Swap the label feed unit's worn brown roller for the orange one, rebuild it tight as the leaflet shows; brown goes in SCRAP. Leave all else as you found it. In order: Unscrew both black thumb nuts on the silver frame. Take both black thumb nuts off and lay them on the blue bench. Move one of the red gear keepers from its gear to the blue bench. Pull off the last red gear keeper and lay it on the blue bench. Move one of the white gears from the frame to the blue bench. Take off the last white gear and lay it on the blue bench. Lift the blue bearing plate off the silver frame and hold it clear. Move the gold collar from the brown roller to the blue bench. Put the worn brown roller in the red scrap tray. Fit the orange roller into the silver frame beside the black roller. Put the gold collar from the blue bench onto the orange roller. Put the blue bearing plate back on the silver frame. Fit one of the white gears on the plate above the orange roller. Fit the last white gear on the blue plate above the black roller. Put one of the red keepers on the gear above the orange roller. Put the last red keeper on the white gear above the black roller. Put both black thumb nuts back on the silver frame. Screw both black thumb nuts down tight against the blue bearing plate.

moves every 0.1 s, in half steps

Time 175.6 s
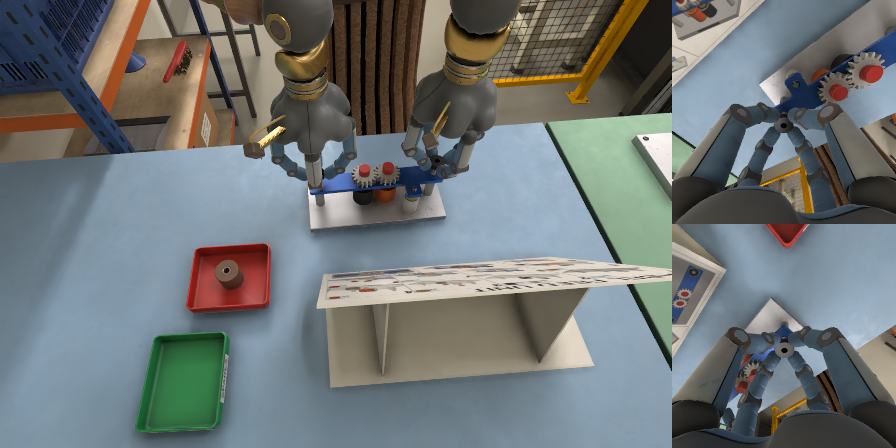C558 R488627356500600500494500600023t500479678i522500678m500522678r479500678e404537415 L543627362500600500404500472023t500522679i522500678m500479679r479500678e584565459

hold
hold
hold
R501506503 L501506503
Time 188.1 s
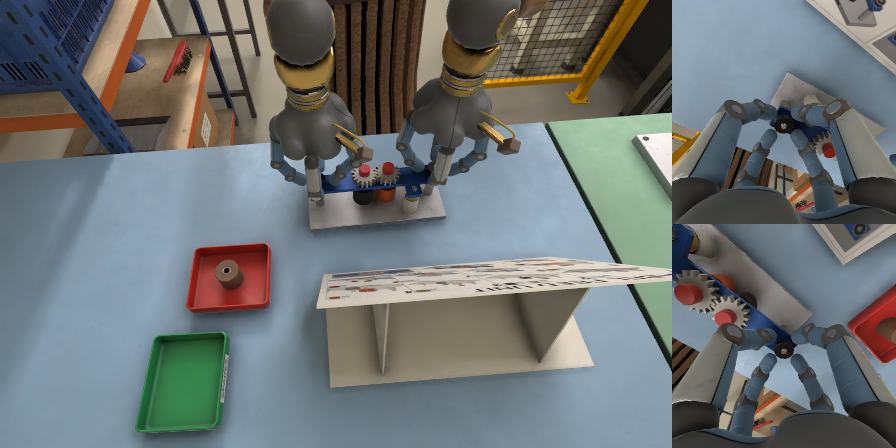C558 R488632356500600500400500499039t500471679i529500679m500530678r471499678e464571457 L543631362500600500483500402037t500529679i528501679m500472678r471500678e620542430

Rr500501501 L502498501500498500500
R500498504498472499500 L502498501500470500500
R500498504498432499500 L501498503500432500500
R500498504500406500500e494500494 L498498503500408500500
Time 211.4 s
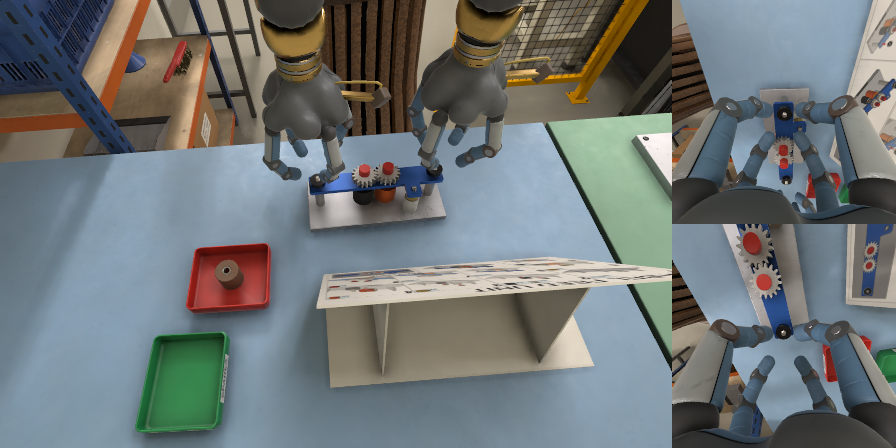C558 R486618356501600500420501440057t500462679i536499679m501539679r463500678e456570455 L546618363500600500576500435054t500538679i537499679m499464678r463500678e612554444

R427442524m499513500e418488497 L568442522
R419464526m500506500r493500500e380478498 L578462526
R431484522e387474498 L562482521r497500500
R454496514e420476494 L540494515501500498500
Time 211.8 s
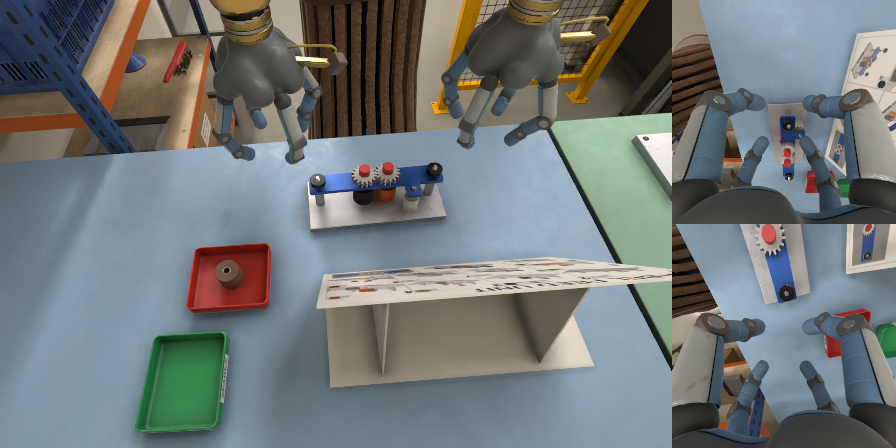C558 R471609361500600499420500440080t500450679i549500678m500550679r451500678e434566455 L560609367499600499576500435079t500549679i549500679m500451679r450500679e620556452

R479500508e459486494 L521500508
L510502503
hold
hold
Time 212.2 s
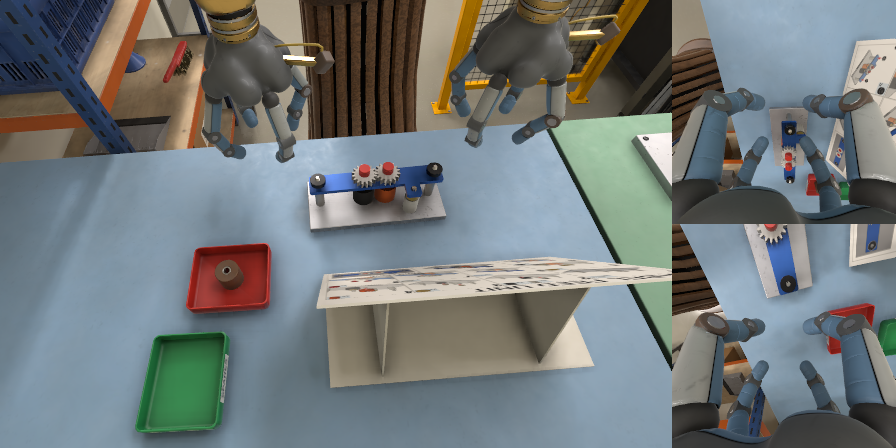C558 R468609361501600500420501440080t500450679i550500679m500550679r451500678e429564455 L563610368500600500576500435079t500549679i550500679m500451679r450500679e621556453

hold
hold
hold
hold
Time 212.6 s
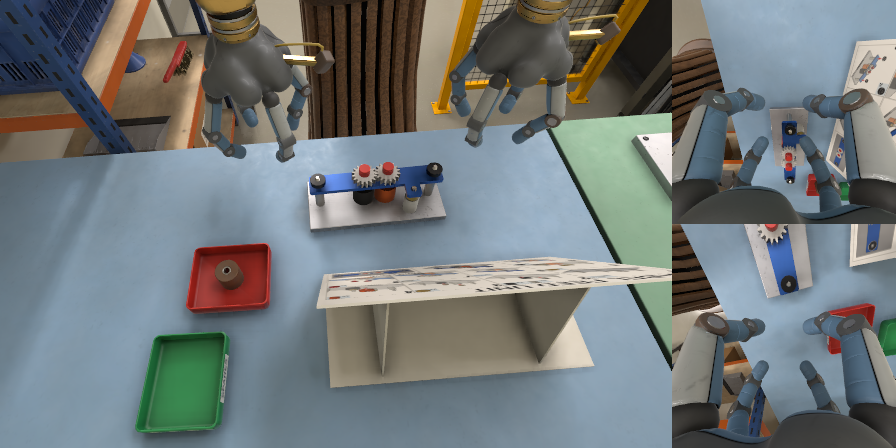C558 R468609361501600500420501440080t500450679i550500679m500550679r451500678e429564455 L563609368500600500576500435079t500549679i550500679m500451679r450500679e621556453

R500498500
hold
hold
hold
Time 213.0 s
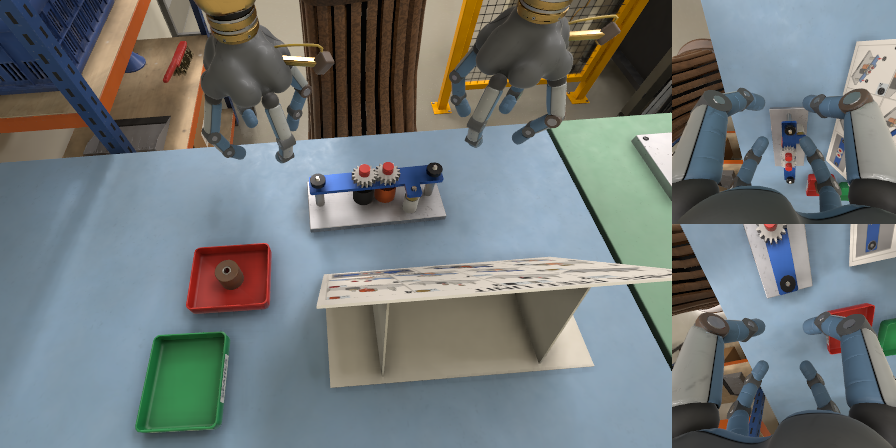C558 R468609361501600500420501440080t500450679i550500679m500550679r451500678e429564455 L563609368500600500576500435079t500549679i550500679m500451679r450500679e621556453

R501498503
hold
hold
hold
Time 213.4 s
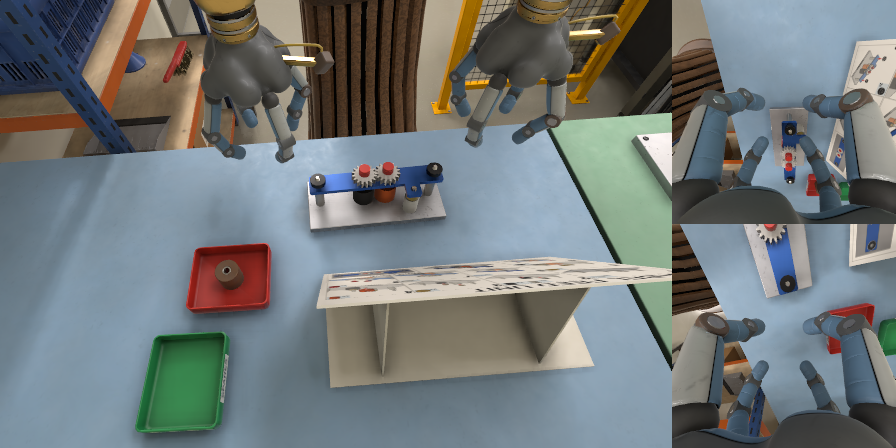C558 R468609361501600500420501440080t500450679i550500679m500550679r451500678e429564455 L563609368500600500576500435079t500549679i550500679m500451679r450500679e621556453

hold
hold
hold
hold
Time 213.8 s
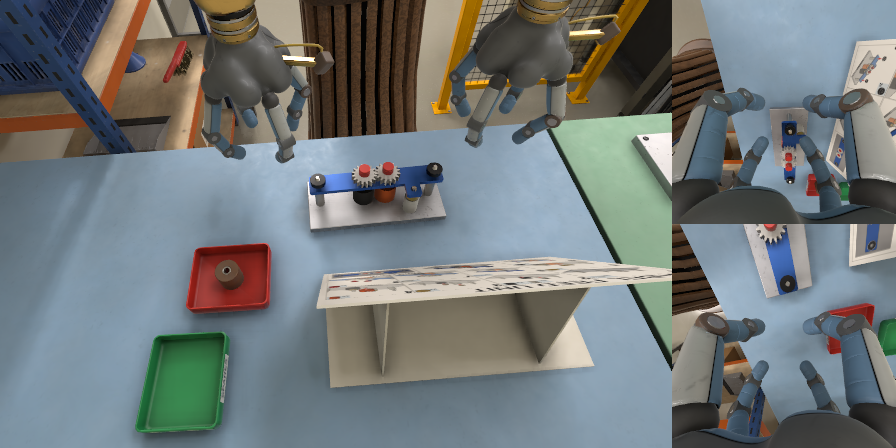C558 R468609361501600500420501440080t500450679i550500679m500550679r451500678e429564455 L563609368500600500576500435079t500549679i550500679m500451679r450500679e621556453

done
